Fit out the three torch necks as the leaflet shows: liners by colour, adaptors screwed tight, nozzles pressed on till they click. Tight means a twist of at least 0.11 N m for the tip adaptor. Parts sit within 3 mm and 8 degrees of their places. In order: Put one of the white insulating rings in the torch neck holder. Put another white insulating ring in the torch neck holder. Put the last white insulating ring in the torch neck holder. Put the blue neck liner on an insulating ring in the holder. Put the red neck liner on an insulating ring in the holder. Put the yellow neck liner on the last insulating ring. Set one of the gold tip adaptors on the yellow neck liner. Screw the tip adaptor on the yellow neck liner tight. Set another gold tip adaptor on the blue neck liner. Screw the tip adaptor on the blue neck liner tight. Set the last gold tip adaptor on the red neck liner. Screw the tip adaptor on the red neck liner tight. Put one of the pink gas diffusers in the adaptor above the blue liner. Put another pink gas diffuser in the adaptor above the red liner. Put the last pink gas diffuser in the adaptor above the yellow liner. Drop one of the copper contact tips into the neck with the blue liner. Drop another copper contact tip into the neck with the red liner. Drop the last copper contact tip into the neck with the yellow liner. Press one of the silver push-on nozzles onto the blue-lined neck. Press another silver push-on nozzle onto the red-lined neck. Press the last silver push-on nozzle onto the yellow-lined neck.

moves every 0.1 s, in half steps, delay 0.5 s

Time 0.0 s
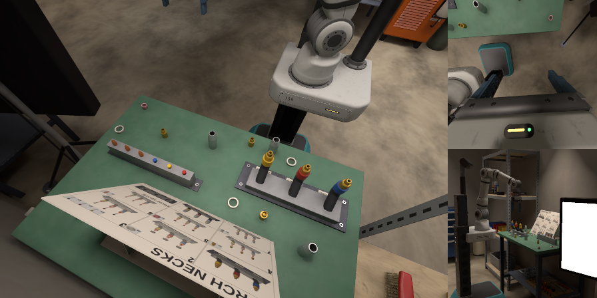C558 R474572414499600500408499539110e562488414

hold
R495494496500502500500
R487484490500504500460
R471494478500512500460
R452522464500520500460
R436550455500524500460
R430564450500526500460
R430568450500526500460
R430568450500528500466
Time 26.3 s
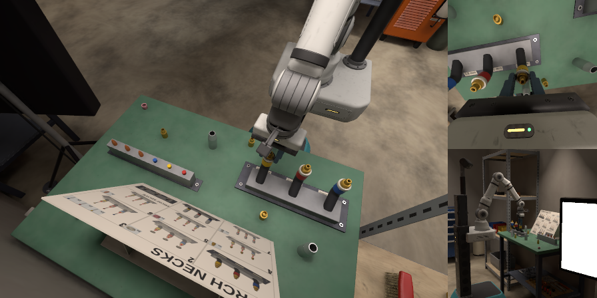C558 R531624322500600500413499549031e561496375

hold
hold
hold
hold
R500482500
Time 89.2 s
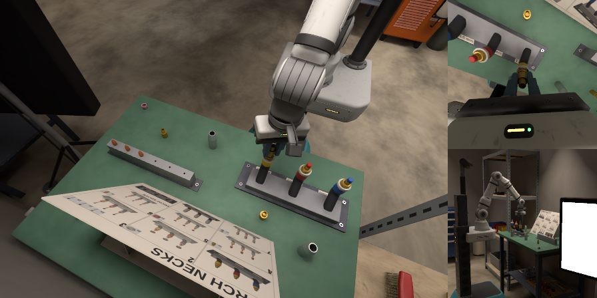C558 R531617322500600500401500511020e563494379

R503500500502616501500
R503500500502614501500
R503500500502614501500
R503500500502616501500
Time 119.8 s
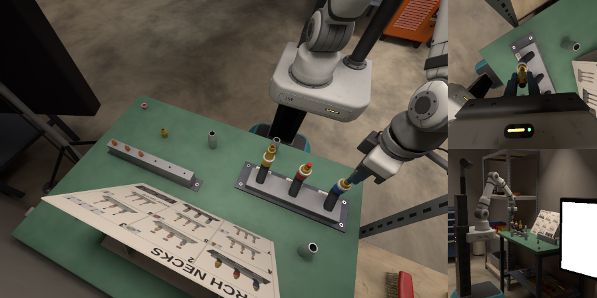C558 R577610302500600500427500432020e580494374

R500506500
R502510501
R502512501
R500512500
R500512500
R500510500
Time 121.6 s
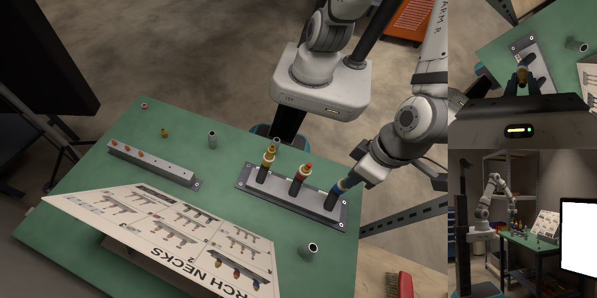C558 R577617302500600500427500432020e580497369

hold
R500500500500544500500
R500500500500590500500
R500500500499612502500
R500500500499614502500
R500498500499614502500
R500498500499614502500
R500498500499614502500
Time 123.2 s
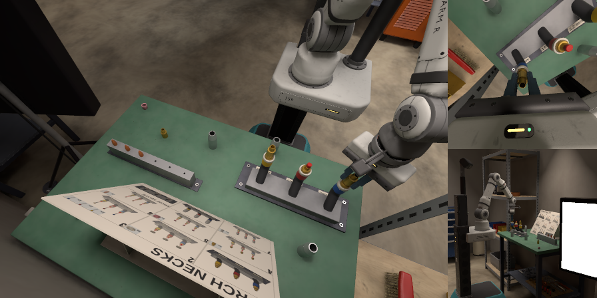C558 R576617302500600500462500592020e580496369

R501498498499614502500
R501498498500614500500
R501498498500608500510
R501498498500570500508
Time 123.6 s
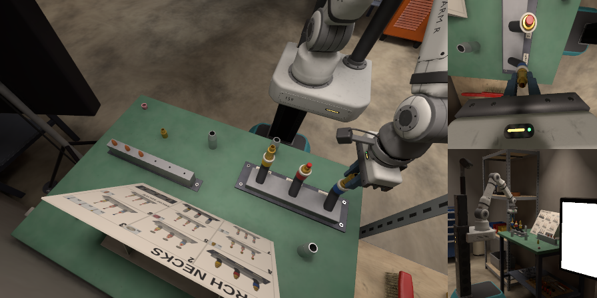C558 R576617302500600500541500591020e580497369

R501498498500528500500
hold
hold
hold
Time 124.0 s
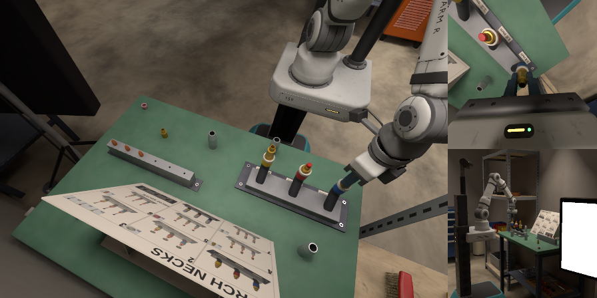C558 R577617302500600500594500534020e580497369

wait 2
R500500500500454500500
R500500500500410500500
R500500500500386500500
R500500500500384500500
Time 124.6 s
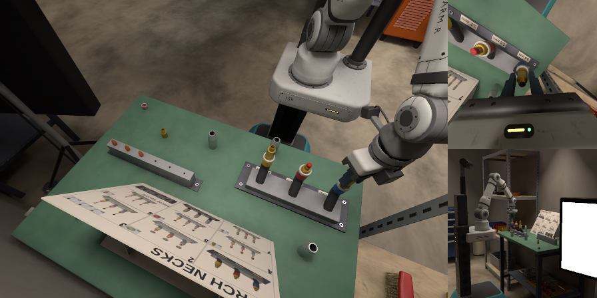C558 R577617302500600500598500522028e580497369

R500498500501384498500
R500498500501386498500
R497500500501386498500
R499500502500384500500
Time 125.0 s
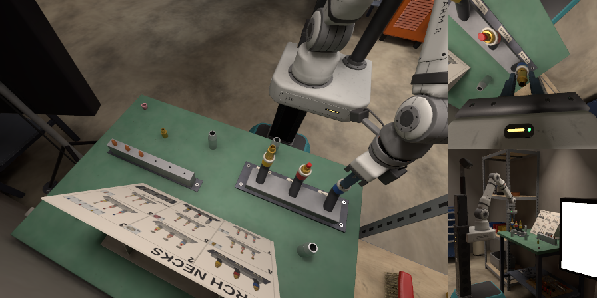C558 R577617302499600500575500567028e580497369

R500500500500384500500
R500500500501384498500
R500500500501384498500
R500500500501384498500
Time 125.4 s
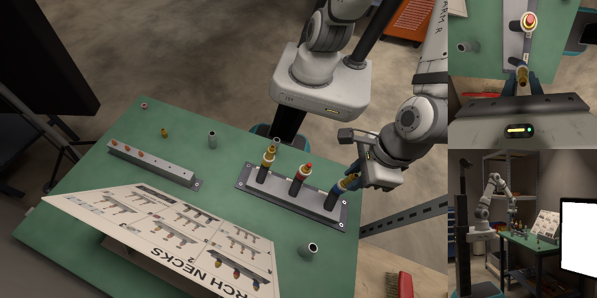C558 R577617302500600500502500600028e580497369

R502498501500384500500
R500500500501384498500
R500500500501386498500
R500500500501386498500
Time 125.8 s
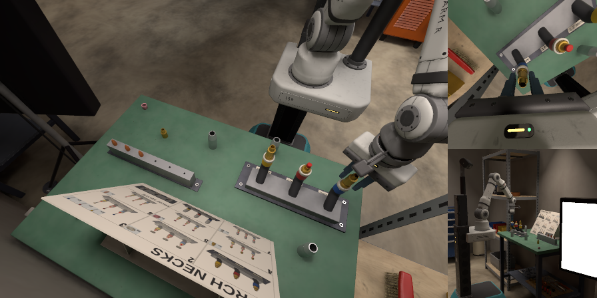C558 R576617302500600500428500569028e580497369

R500498500498384499500
R500498500498384499500
R500500500500384500500
R500500500501384498500
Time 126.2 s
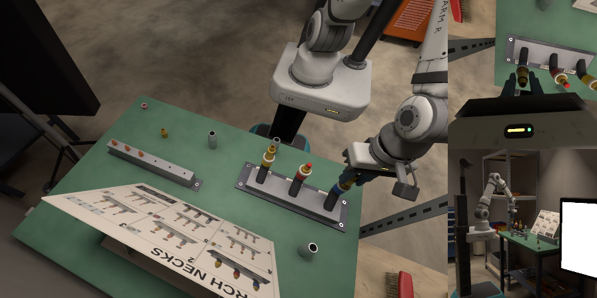C558 R577617302500600500400500494028e580497369

R500500500501384498500
R500500500500386500500
R502500501500384500500
R502500501500384500500
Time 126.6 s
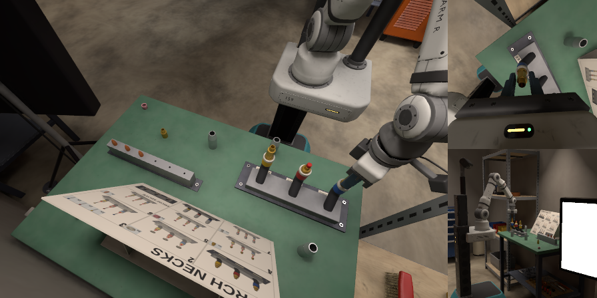C558 R577617302500600500436500423028e580496369

R500500500501384498500
R500500500501386498500
R500498500501386498500
R499498502498392499500
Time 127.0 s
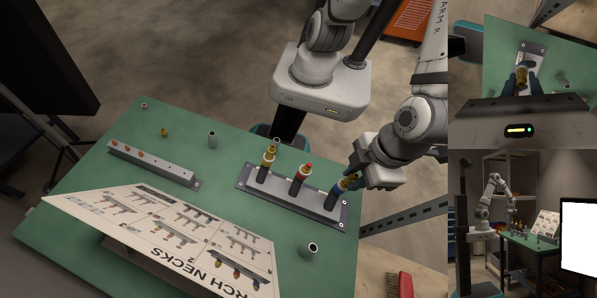C558 R577617302500600500513500401028e580497369

R499498502498430499500
R500500500500472500500
hold
R500500500500500500472
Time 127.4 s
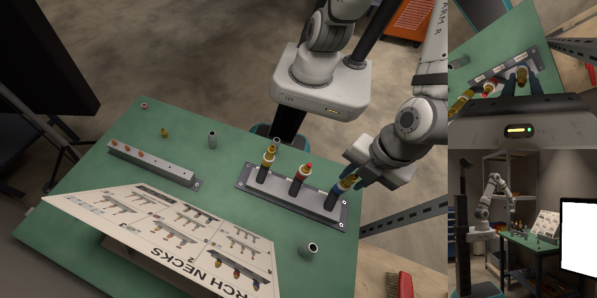C558 R577617302500600501581501442028e580497369

hold
hold
hold
hold
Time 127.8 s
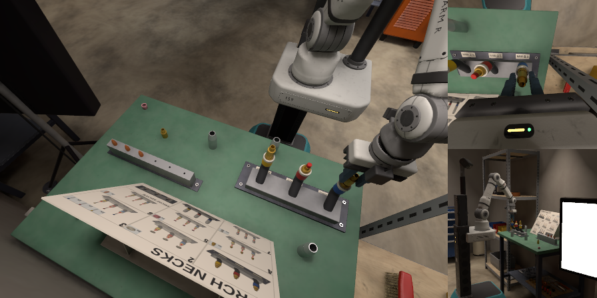C558 R577617302500600501595501470028e580497369

hold
R500500500500546500500
R500500500500592500500
R500500500500614500500
R501500498499614502500
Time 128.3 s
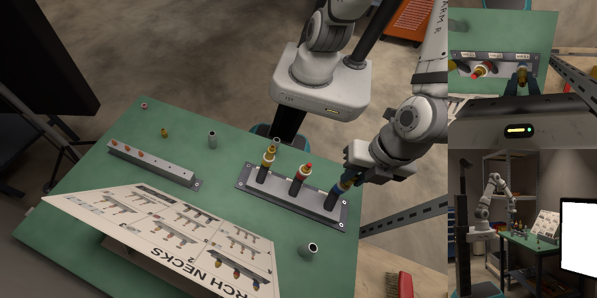C558 R577617302500600500595500470020e580497369

R501500498500616503500
R501500498500616503500
R501500498500616500500
R501500498500616500500
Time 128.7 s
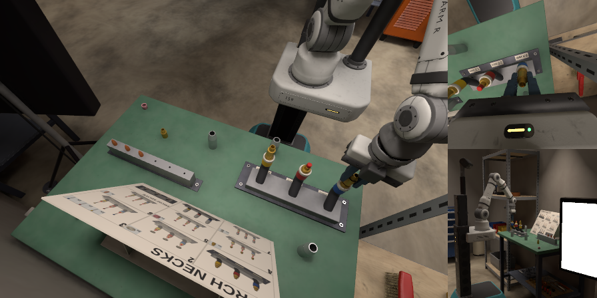C558 R577617302500600500568500427020e580497369

R501500498500616500500
R501500498499614502500
R501500498499616502500
R501500498500616500500
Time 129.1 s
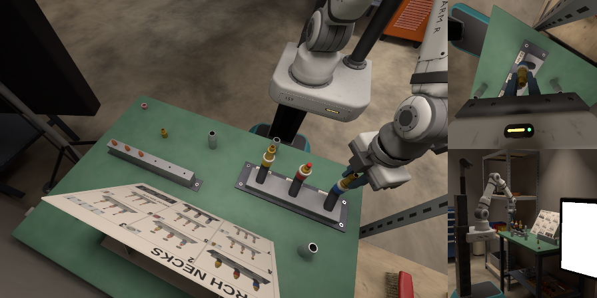C558 R577617302500600500493500400020e580497369

R501500498500616500500
R501500498499616502500
R501498498499616502500
R501498498499616502500
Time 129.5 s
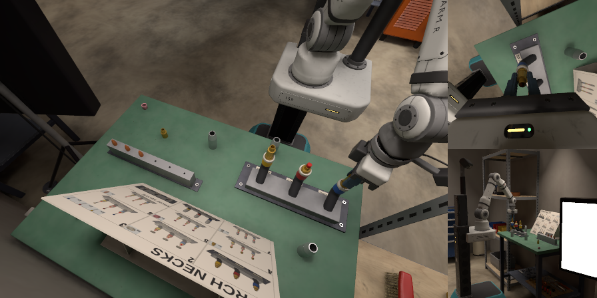C558 R577617302500600500422500437020e580496369

R500498497499616502500
R500498497499614502500
R500498497499614502500
R500498497499616502500
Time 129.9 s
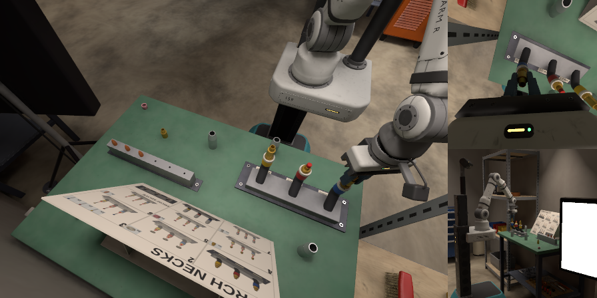C558 R577617302500600500401500515020e580496369

R500498497499616502500
R498498499500616500500
R498498499500616500500
R500498500500616503500
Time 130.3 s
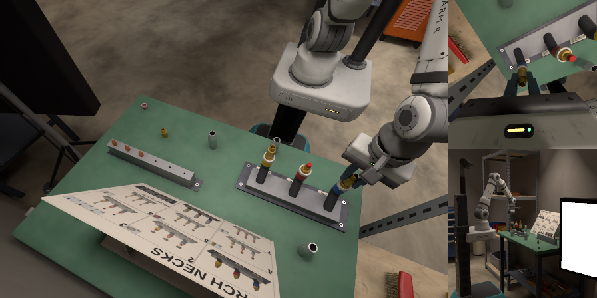C558 R577617302500600500443500582020e580496369

R500498500500616503500
R500498500499616502500
R500498500499616502500
R500498500499608502510
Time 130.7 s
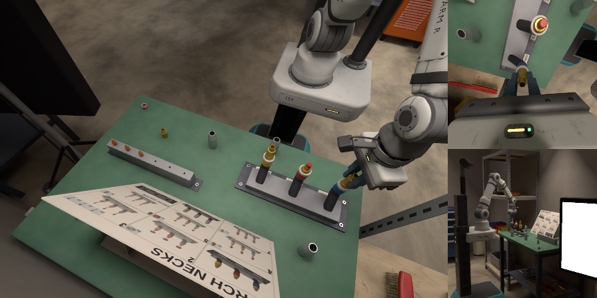C558 R577617302500600500522500598020e580497369

R500498500500570500508
R500498500500528500500
hold
hold
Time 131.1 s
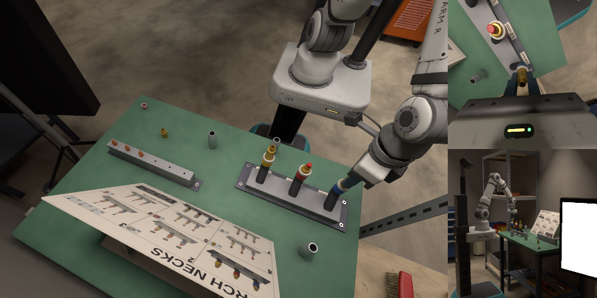C558 R577617302500600500587500550020e580497369

hold
R500500500500454500500
R500500500500408500500
R500500500500386500500
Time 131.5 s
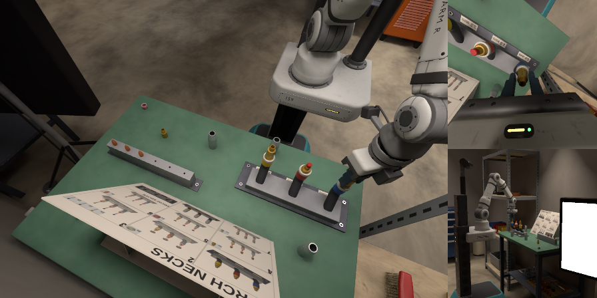C558 R577617302500600500598500521028e580497369

R500500500501384498500
R500500500501384498500
R500500500501384498500
R500498500500384500500
R500498500500384500500
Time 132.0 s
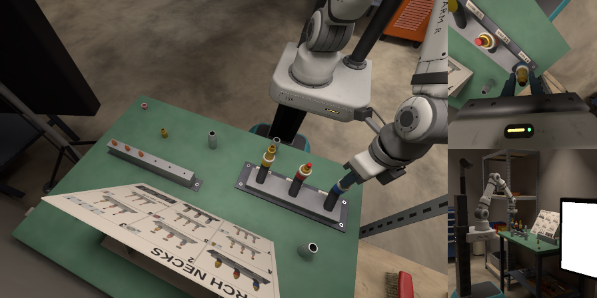C558 R577617302499600500581500558028e580497369

R500500500501386498500
R500500500501386498500
R500500500501384498500
R499498502501384498500
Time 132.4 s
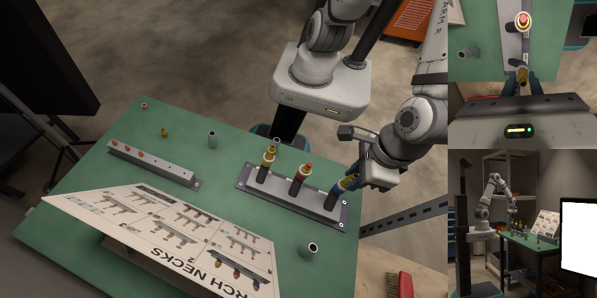C558 R577617302499600500512500599028e580497369

R499500502501384498500
R500500500500384497500
R500500500498384499500
R500500500500386500500
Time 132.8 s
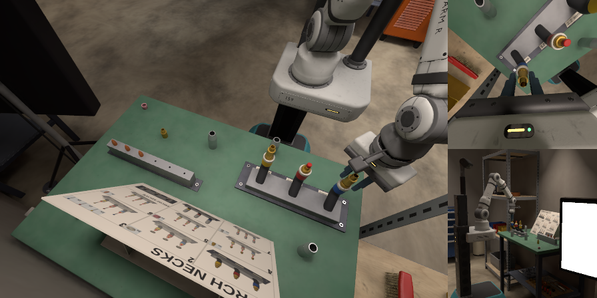C558 R577617301499600500436500577028e580497369

R502500501500386500500
R502500501501384498500
R500498500501384498500
R500500500500384500500
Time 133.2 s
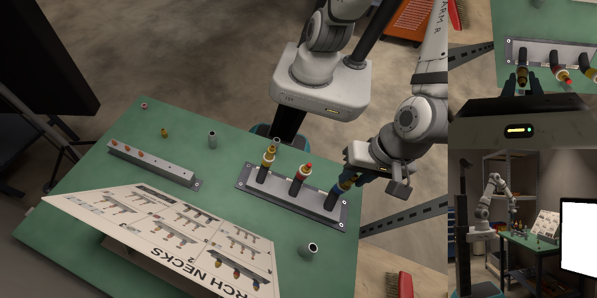C558 R577617302500600500400500505028e580496369

R500500500500384500500
R500500500500384500500
R500498500501386498500
R500500500501386498500
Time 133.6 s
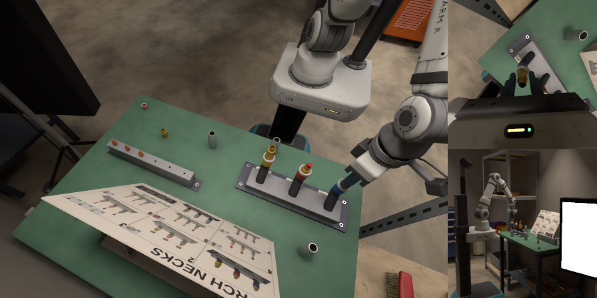C558 R577617302500600500428500430028e580497369

R500500500501384498500
R500500500498384499500
R500498500498384499500
R499498502501392498500
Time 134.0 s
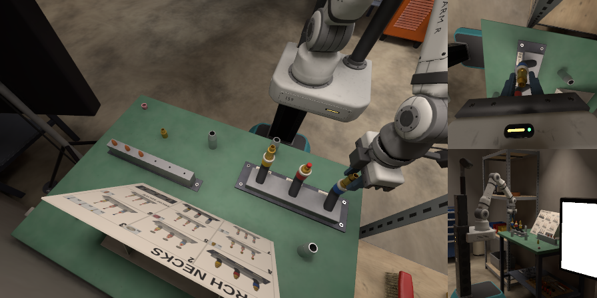C558 R577617302500600500503500400028e580497369

R500500500501430498500
R500500500500472500500
hold
R500498500500500500472
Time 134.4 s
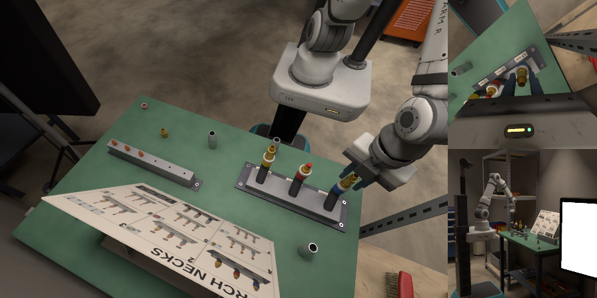C558 R577617302500600500575500434028e580497369

R500500500
hold
hold
hold
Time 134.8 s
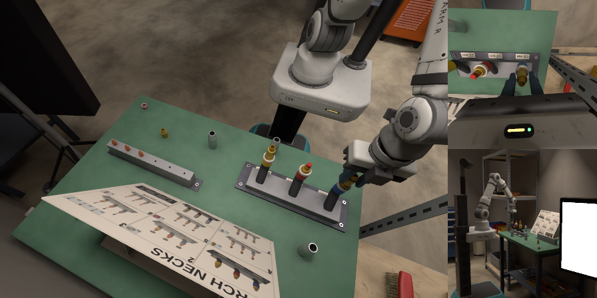C558 R577617302500600501595501470028e580497369

hold
hold
hold
R500500500500546500500
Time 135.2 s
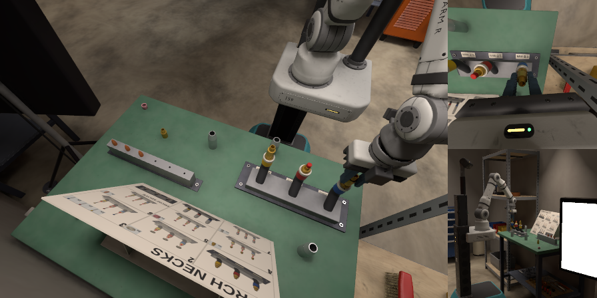C558 R577617302500600501595500470020e580497369

R500500500499592502500
R500500500499614502500
R502500501499614502500
R503500500499616502500
R503500500500616503500
R503500500502616501500
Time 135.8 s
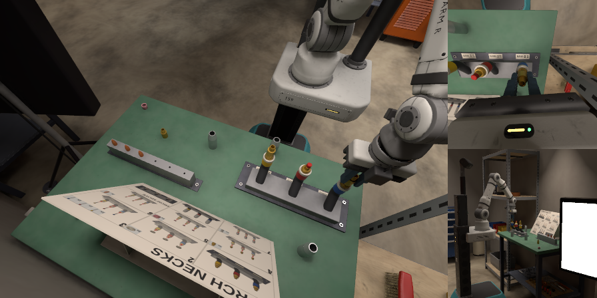C558 R576617302500600501587500451020e580497369

R503500500500616500500
R501500498500616500500
R501498498500616500500
R501498498499616502500
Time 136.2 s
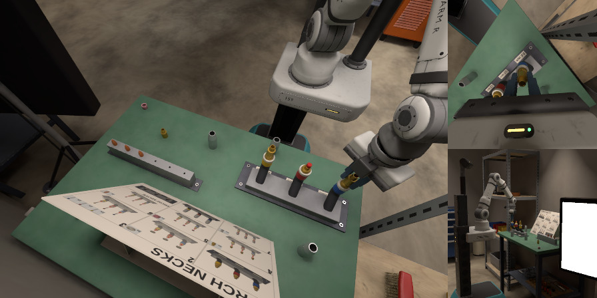C558 R576617302500600500523500403020e580497369

R501498498499614502500
R501498498499614502500
R501498498500616500500
R500498497499616502500
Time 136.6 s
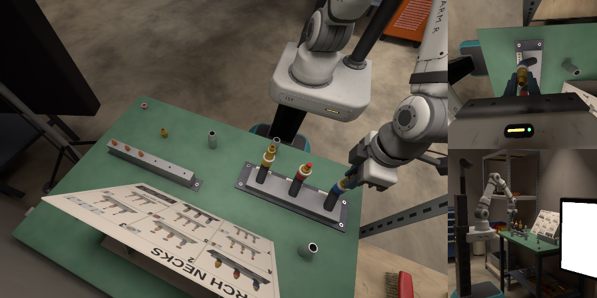C558 R576617302500600500444500417020e580496369

R500498497499616502500
R500498497499616502500
R500498497499616502500
R500498497499616502500
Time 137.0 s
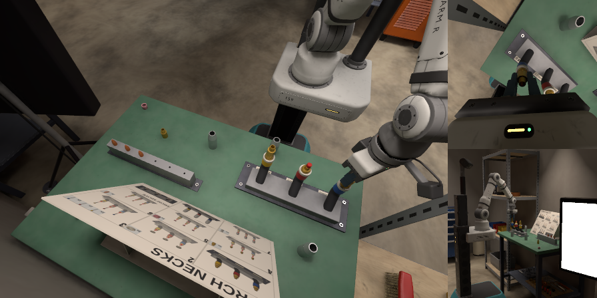C558 R577617302500600500401500484020e580496369

R500498497500616503500
R500498497500616503500
R498498499499614502500
R498498499499614502500
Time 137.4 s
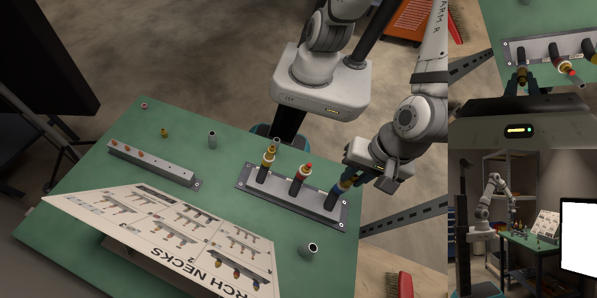C558 R577617302500600500421500562020e580496369

R498498499499616502500
R498498499499616502500
R498498499500616503500
R498498499500616503500
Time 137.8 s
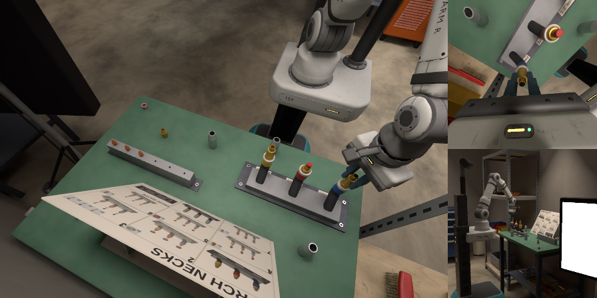C558 R577617302500600500492500600020e580497369

R500498500499608502510
R500498500499570502508
R500498500500528500500
hold
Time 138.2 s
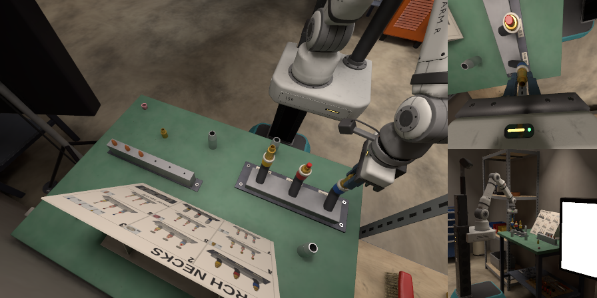C558 R577617302500600500567500574020e580497369

hold
hold
R500500500500454500500
R500500500500408500500
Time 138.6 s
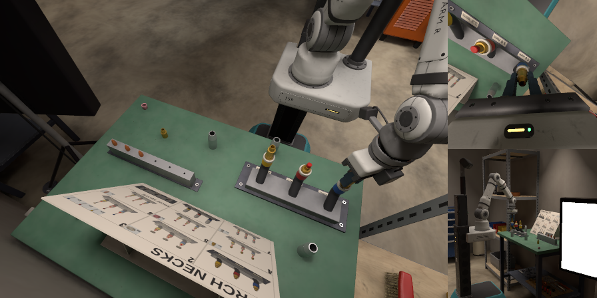C558 R577617302500600500598500521028e580497369

R500498500500386500500
R500498500500386500500
R499500502501384498500
R499500502501384498500
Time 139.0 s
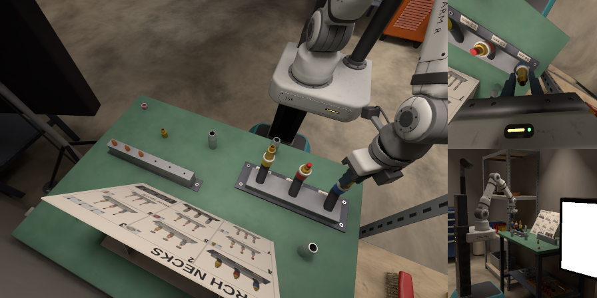C558 R577617302500600500597500523028e580497369

R500500500501384498500
R500500500501384498500
R500500500501384498500
R500500500500386500500
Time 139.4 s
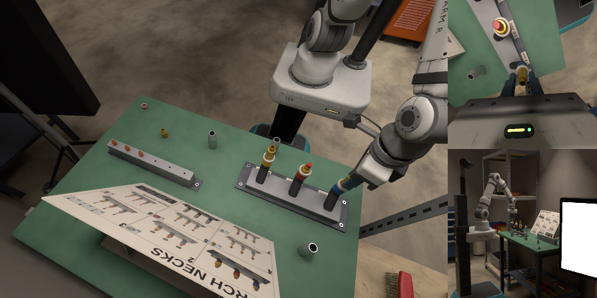C558 R577617302499600500552500586028e580497369

R500498500498386499500
R502498501501384498500
R500500500501384498500
R500500500501384498500
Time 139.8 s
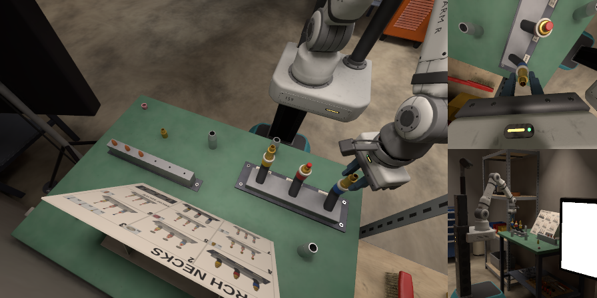C558 R577617302499600500472499596028e580497369

R500500500500384500500
R500500500500384500500
R500500500500384500500
R500500500501386498500
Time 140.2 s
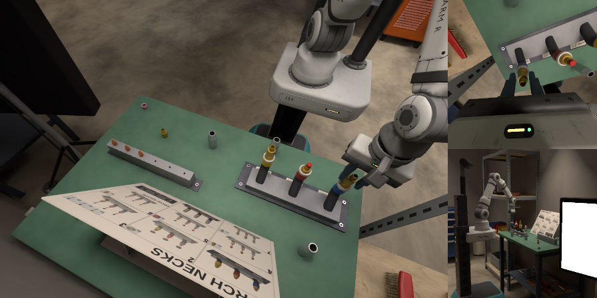C558 R577617302500600500411500545028e580496369

R500500500501386498500
R500500500501384498500
R500498500500384500500
R500498500498384499500
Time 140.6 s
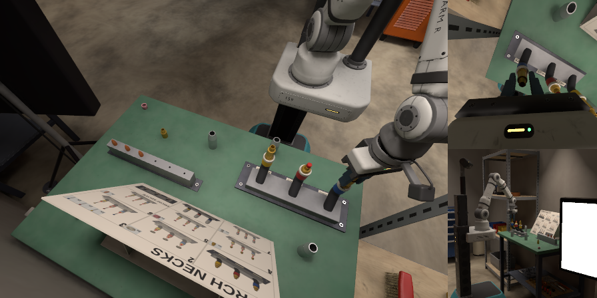C558 R577617302500600500406500465028e580497369

R502500501500384497500
R499500502501384498500
R500500500500384500500
R500498500500386500500
